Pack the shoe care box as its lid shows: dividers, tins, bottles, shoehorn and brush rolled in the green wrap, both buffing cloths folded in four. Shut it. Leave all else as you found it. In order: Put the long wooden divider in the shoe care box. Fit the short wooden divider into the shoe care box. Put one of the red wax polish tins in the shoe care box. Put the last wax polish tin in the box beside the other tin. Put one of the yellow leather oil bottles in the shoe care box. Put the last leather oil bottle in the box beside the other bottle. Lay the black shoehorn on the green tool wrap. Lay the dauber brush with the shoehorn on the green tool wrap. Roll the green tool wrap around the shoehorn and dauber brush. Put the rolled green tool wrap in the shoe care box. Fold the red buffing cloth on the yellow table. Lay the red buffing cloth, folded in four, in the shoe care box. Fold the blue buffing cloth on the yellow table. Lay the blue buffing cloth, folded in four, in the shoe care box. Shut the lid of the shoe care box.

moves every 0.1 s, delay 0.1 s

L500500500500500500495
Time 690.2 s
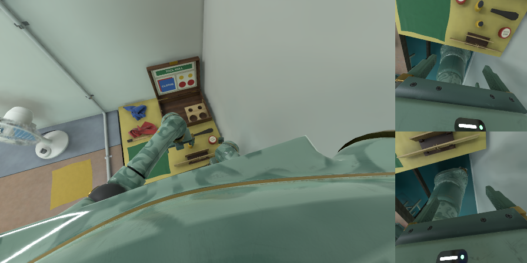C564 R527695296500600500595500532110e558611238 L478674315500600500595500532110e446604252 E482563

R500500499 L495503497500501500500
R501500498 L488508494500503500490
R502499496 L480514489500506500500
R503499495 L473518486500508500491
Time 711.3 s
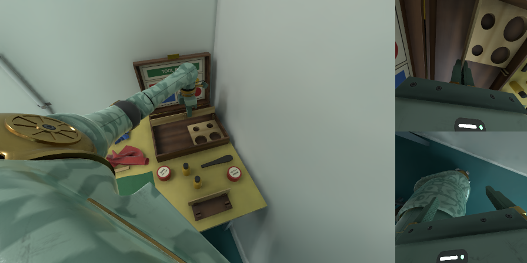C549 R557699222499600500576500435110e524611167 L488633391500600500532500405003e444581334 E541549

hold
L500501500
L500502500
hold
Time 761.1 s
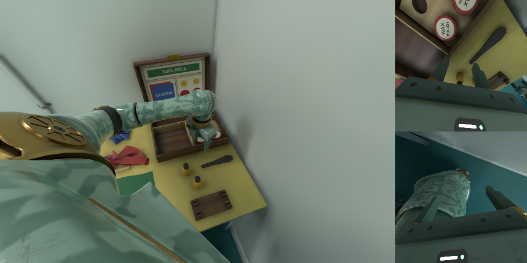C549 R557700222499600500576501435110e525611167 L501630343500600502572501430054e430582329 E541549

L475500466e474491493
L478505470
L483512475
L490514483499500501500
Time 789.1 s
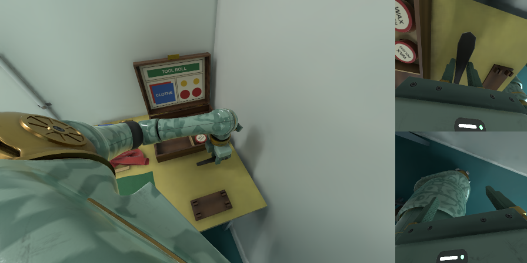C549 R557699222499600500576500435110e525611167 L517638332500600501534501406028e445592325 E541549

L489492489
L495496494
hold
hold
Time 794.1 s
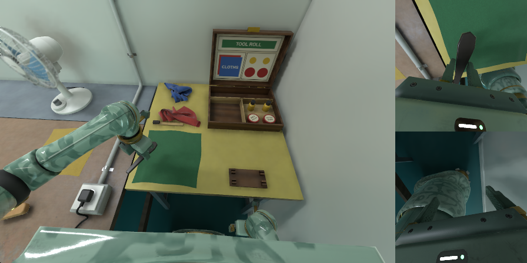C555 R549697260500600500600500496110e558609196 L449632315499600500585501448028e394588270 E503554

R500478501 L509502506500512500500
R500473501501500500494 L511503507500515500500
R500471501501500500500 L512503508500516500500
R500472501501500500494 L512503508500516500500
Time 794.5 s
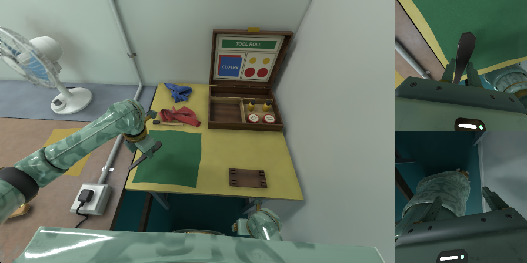C555 R549689260499600501600501496095e556607193 L453633318499600500575500434028e397589272 E503554

R500472501501500499500 L512503508501516499500
R500472502502500499494 L512503508501516499500
R500472502 L512503508500516500500e514506505
R500471502501500500494e499497495 L512502508500516500500e515506505
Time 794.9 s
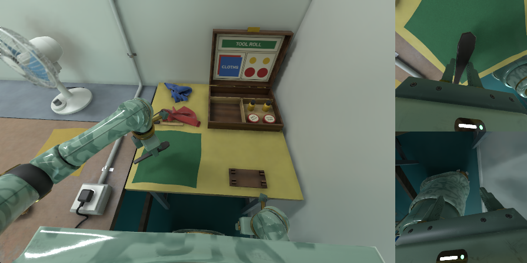C555 R549676261500600504600500496083e553605189 L458635321500600500558500418028e403591275 E503554

R500471501501500500500e501497496 L512503508500515500500
R500472501501500500495e501498496 L512503508500515500500
R500472501501500500500e497498498 L512503507501516500500
R500472502501500500494e499499499 L512502508501516499500
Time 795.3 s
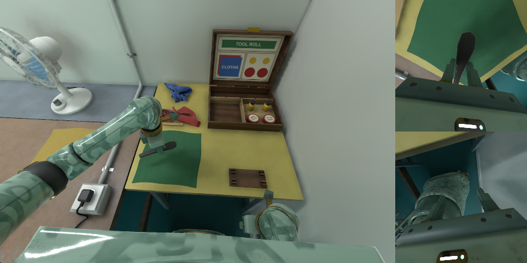C555 R549664262500600505600500496072e552603187 L463636325499600499537500407028e409593278 E503554

R500471502501500500500e502500500 L512502508500516499500
R500473501501500500500e505502501 L511502507500515500500
R500484501e511503502 L507502504500509500500
R499495501e518504503
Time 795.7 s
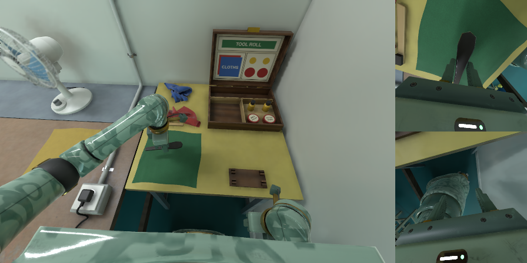C555 R549652262500600507600500496066e553603186 L468638328500600500514500401028e415594280 E503554

R500498501500500499494e520503503 L501500500501501500500
R499490502501500500500e501502503 L504501502501506500500
R499480506501500500494 L508503505500512500500
R497479518504497500500 L508506505500510500500
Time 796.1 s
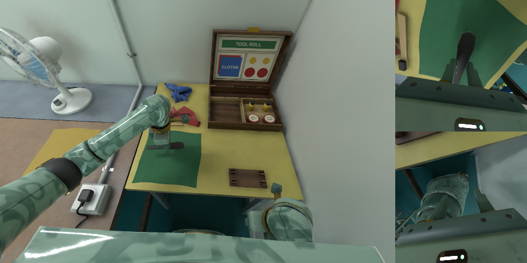C555 R549649263501600508600500496060e558604188 L469638329500600500508500400028e416594281 E503554

R496482531508495500494 L505508504500505500500
R495485538510494500500 L504509502500503500500
R494486541510493500495 L503510502
R493487543510493501500 L503510502501502500500
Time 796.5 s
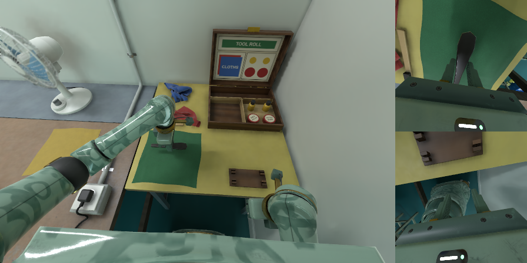C555 R548641274500598518600500502048e553608196 L472641331500600500497500400028e419595281 E503554

R493487542510493501497e510511532 L503510502500502500500
R495489534509495500500e511508526 L503508501
R497492524507496500500 L501506500500501500500
R498495513 L500503500
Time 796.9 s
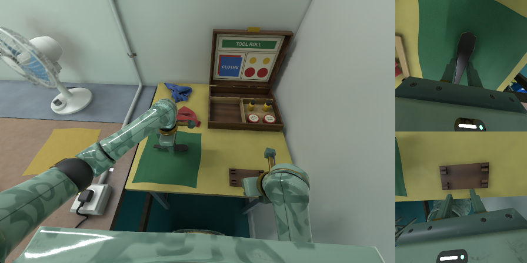C555 R545636291497595531599500511040e555613209 L473646332499600500495500400028e422596281 E503554

hold
hold
hold
hold
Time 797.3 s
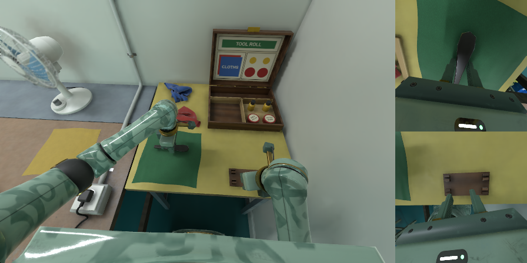C555 R544635295496594533599500513040e556614211 L473646332500600500494500400028e422596281 E503554

hold
hold
L499499499
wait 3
L501500500
L501501500
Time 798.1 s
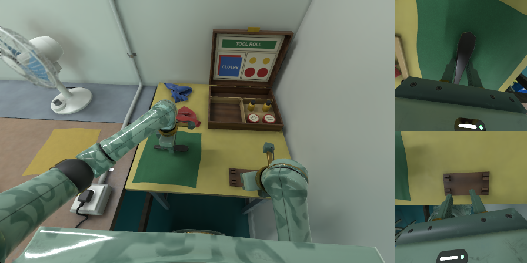C555 R544635295496594533599500513040e556614211 L473646332500600500494500400028e421596281 E503554

L500502500
L499502499
L500502499
L500502500
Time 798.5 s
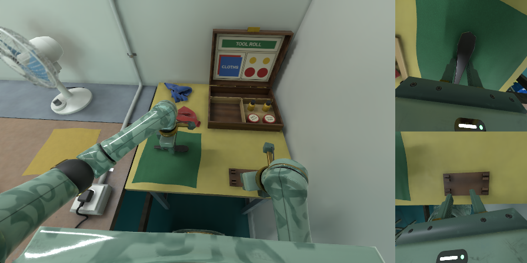C555 R544635295496594533599500513040e556614211 L473647332500600500494500400028e422596280 E503554

L500502500
L500502500
L500502500
hold
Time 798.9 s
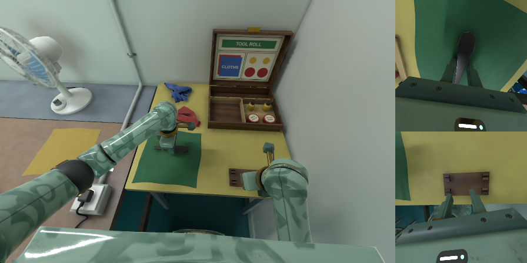C555 R544635295496594533599500513040e556614211 L473648332500600500494500400028e422597280 E503554

L500501500
L500502500
L500502499
L500502499
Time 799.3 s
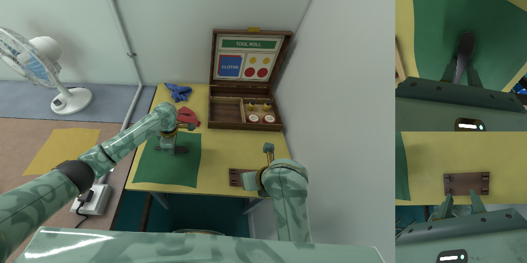C555 R544635295496594533599500513040e556614211 L473649332500600500494500400028e422597280 E503554

L500502500
L500502500
L500500500
hold
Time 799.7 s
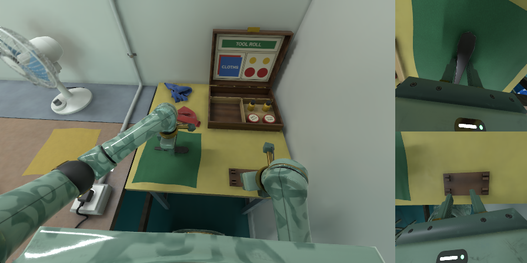C555 R544635295496594534599500513040e556614212 L473650332500600500494500400028e422597280 E503554

hold
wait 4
L500499500
L500499500500500500510
L500499500500500500508
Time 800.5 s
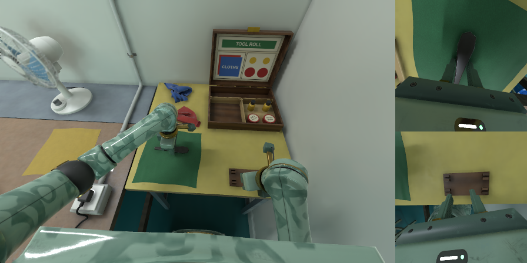C555 R544635295496594533599500513040e556614211 L473650332500600500494500400028e422597280 E503554

hold
hold
L500495499
L499485499
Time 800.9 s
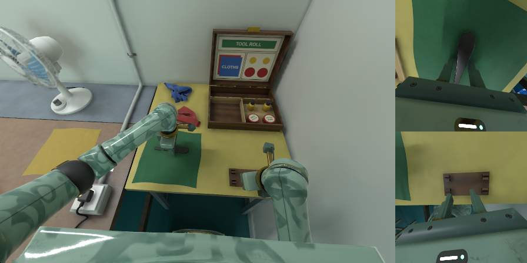C555 R544635295496594533599500513040e556614211 L473649332500600500494500400036e422597280 E503554

L499477500
L500474500
L500478500
L500488500
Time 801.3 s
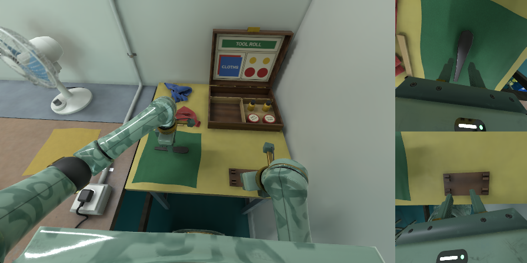C555 R544635295496594533599500513040e556614211 L473641332500600500494500400036e420595282 E503554

hold
hold
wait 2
L501499500
hold
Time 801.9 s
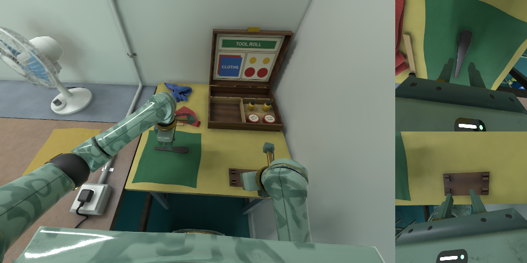C555 R544635295496594533599500513040e556614211 L473638332500600500494500400036e420593283 E503554

hold
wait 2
Re511501502
hold
hold
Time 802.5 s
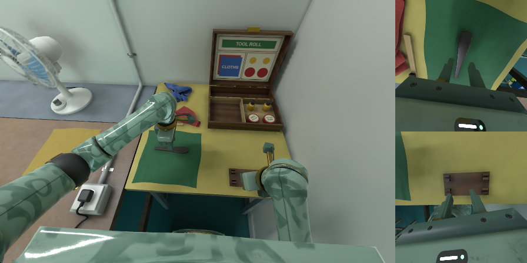C555 R544635295496594534599500513040e558614212 L473638332500600500494500400036e420593283 E503554

hold
hold
B503500500
B509500500
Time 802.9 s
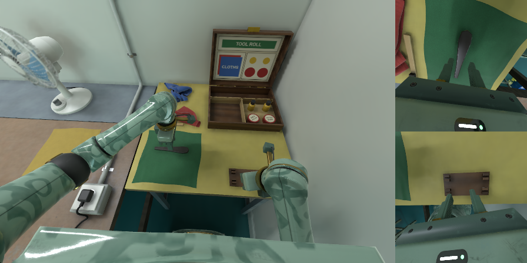C555 R544635295496594534599500513040e559614212 L473638332500600500494500400036e420593283 E503554

B516500500
B522500500
B524500500
B521500500
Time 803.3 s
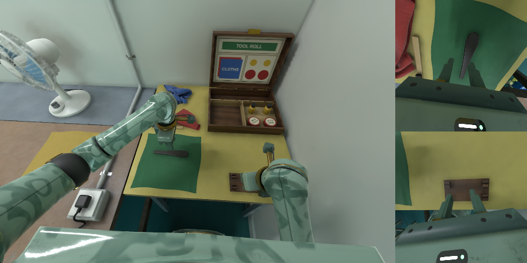C555 R544635295496594534599500513040e559614212 L473638332500600500494500400036e420593283 E503554

B516500500
B510500500
hold
hold
